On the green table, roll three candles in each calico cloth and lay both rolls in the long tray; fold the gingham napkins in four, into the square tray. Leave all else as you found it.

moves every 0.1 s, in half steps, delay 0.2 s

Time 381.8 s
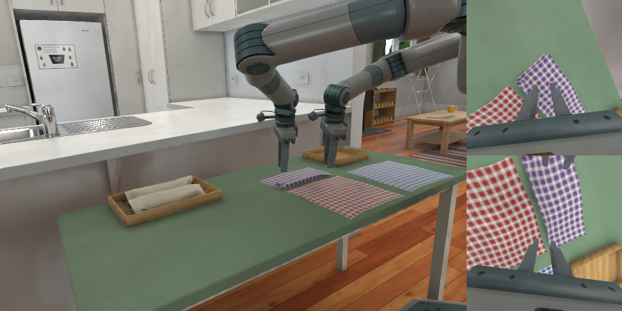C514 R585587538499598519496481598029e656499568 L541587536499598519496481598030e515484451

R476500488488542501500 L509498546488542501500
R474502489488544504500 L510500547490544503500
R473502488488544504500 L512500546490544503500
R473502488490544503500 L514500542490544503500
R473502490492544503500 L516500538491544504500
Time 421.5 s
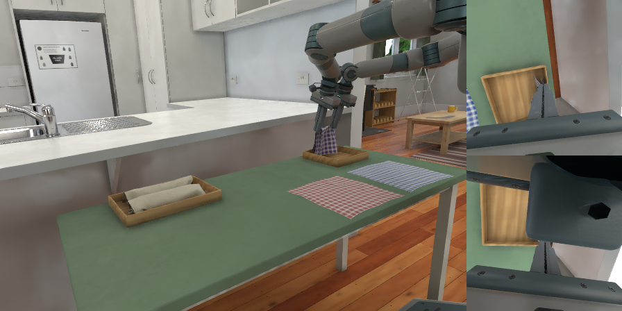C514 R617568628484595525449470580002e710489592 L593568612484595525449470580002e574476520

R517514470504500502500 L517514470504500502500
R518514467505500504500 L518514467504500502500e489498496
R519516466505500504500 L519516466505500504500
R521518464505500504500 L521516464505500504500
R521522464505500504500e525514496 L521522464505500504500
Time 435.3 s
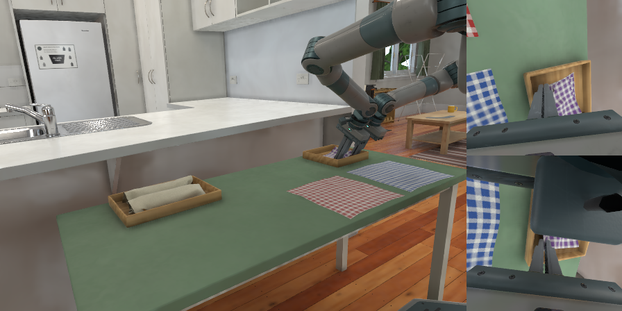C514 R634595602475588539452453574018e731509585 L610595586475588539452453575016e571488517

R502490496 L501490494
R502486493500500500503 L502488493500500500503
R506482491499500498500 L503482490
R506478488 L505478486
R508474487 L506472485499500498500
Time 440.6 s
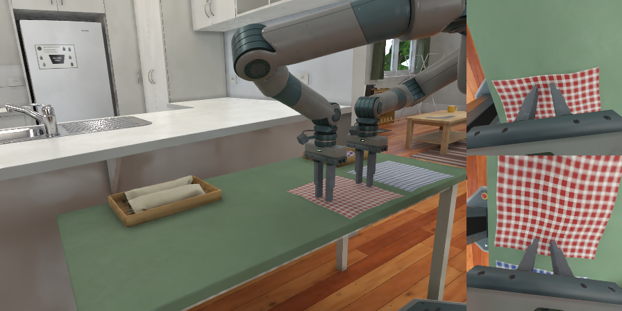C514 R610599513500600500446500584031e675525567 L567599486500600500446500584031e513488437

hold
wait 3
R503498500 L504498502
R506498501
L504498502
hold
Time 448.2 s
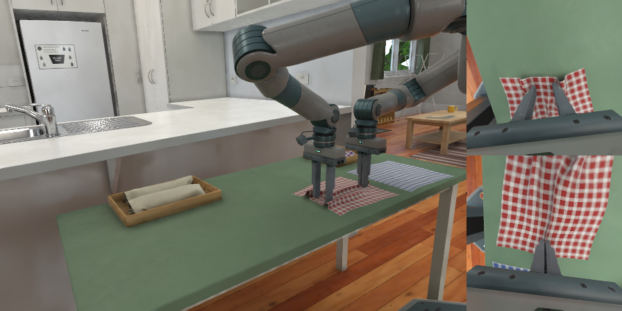C514 R609600514500600500446500584002e675525567 L566600488500600500446500584041e514488439

hold
hold
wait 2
L502500499
L502502499
L502504499
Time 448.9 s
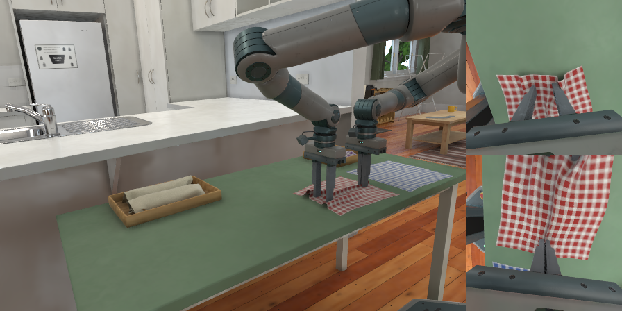C514 R609600514500600500446500584002e675525567 L567600489500600500446500584041e514489441

L503504500500500500493
L503504500
hold
L502504499
L502504499500502500494
hold
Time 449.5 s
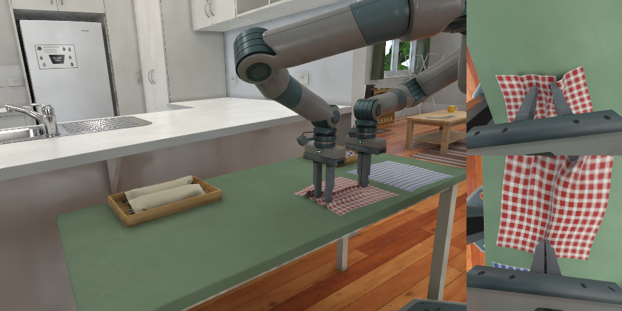C514 R609600514500600500446500584002e675525567 L567600489500600500446500584034e514489441

L502502499500500500494
hold
L502502499500500500493
hold
L502502499500500500494
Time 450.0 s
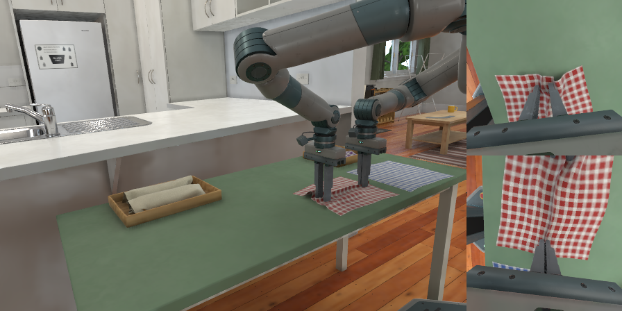C514 R609600514500600500446500584002e675525567 L567600489500600500447500585016e514489441

hold
L503504498500500500496
hold
L503502498
hold
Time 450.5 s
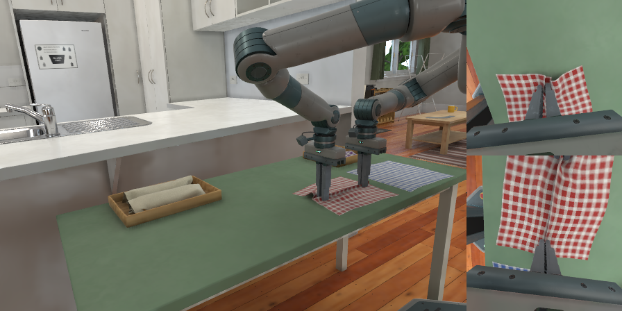C514 R609600514500600500446500584002e675525567 L567600489500600500447500585007e514489441

hold
hold
hold
hold
hold
L503504498
hold
L503502498
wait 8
L503504498
hold
L503502498
hold
hold
hold
hold
hold
hold
hold
L502504499
hold
L503502498
hold
hold
hold
hold
hold
hold
hold
L503504498
hold
L503502498
hold
hold
hold
hold
hold
hold
hold
L502504499
hold
L503502498
hold
hold
hold
R503500500 L503500498
R503496500 L502494496497500500500
R501488502499500498500 L504486495496498498500
R501480502498500497500 L504478495496498498500
R500472503 L505472496496498498495
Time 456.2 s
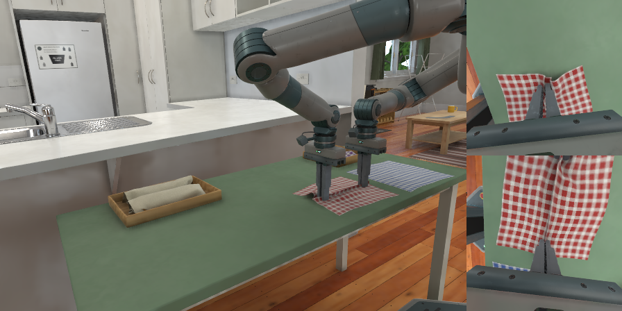C514 R609600514500600500446500584002e675525567 L567600489500600500447500585007e514488440

R500466503496500498500 L503468498495500496500
R500462503495500496500 L502464499495500496500
R501458504494500495500 L501460502494500495500
R501454504494500495500 L501454502492500496500
R500450503491500494500 L500448503491500494500
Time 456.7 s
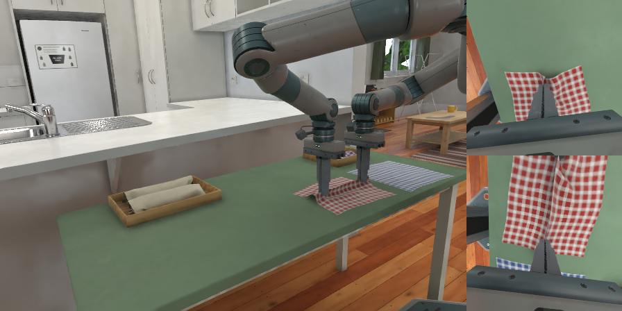C514 R609594515502600497446504584002e674521569 L567594488502600496446504584002e513484440

R498446504491500494500 L500444503491500494500
R498444504491500494500 L501444504491500494500
R499442506490500493500 L499442506488500494500
R499438506490500493500 L498438507488500494500e498460511
R498434507487500492500 L497434510487500492500e498458511
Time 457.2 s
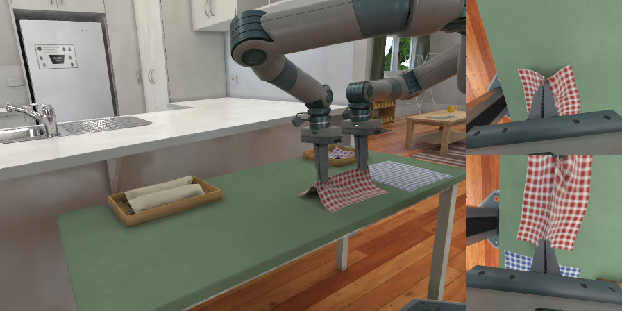C514 R608584516506599491447511584002e673516571 L567584489506599491446511584002e512477440

R496432508487500492500 L497432510487500492500e500458513
R496434508487500492500e493480508 L497434510487500492500e501460512
R496440508488500491500e490470510 L498438507487500492500
R499450506491500494500 L498448507
R499462506494500495500 L499462506492500496500
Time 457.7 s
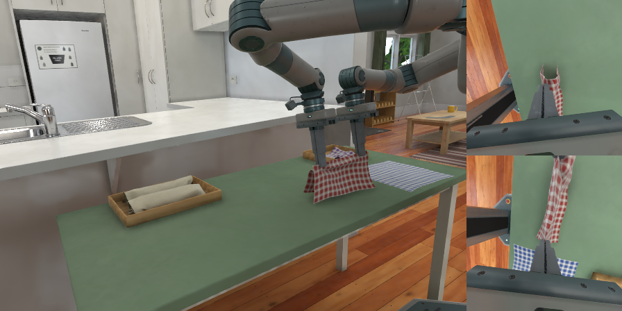C514 R607572517511598483447520583002e672511573 L566572491511598483447520582002e512470441

R501478502 L501478502
hold
hold
hold
hold
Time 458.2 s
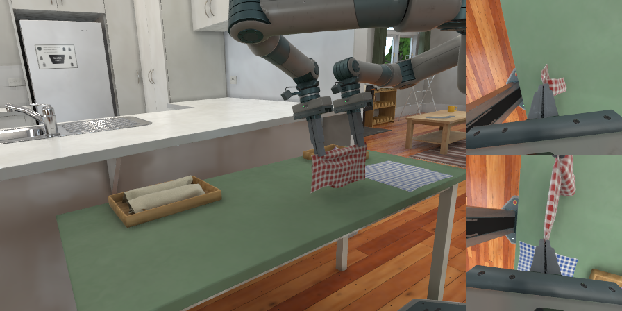C514 R607565518514597479448526582002e671507574 L565565492514596478448526581002e512467443

hold
hold
hold
hold
hold
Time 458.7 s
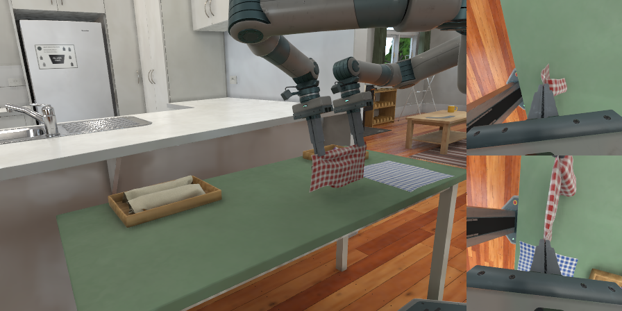C514 R607565518514597479448526582002e670507574 L565565492514596478448526581002e512467443

hold
hold
hold
hold
hold
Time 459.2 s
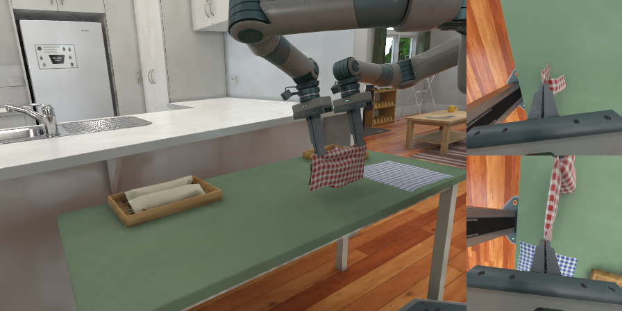C514 R607565518514597479448526582002e670507574 L565565492514596478448526581002e512467443

hold
hold
hold
hold
hold
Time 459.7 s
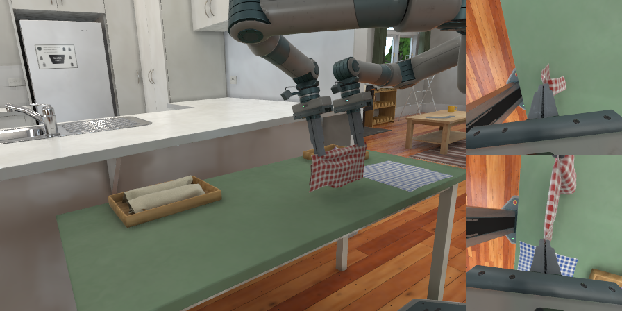C514 R607565518514597479448526582002e671507574 L565565492514596478448526581002e512467443

hold
R507498492497500500500 L507498492499500498500
R514498485494500499500 L512498483496500498500
R521498472492500496500 L520498470492500493500
R530496460488500494500 L527496460490502493500
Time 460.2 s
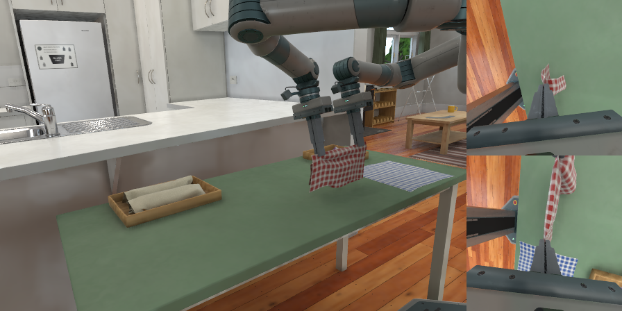C514 R607565518515596478448526582002e671508574 L566565492514596477448527581002e512467442

R534496452486500491500 L531496452486502491500
R534496452483500490500 L533496450486502491500
R529498458486500491500 L528498457486500491500
R522500469487500492500 L523500468488500494500
R514506485491500494500 L511504484491500494500
